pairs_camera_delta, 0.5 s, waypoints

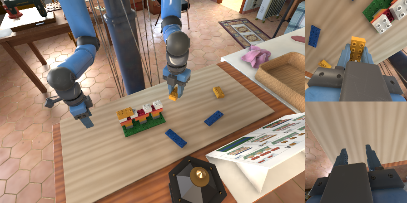R -266 75 672, 7 65 75, 37 68 -63, 48. L 98 -38 685, 8 66 75, -84 -36 41, 30. Base. Camera 1432, -7 -65 -75

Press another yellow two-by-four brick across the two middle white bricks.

R: position x=+0 y=+0 z=+0 | L: position x=-122 y=+37 z=-25 rotation rx=+2.4 ry=+19.0 rz=+22.2 grip=-30 | base forward=+0 left=+0 turn_left=+0.0
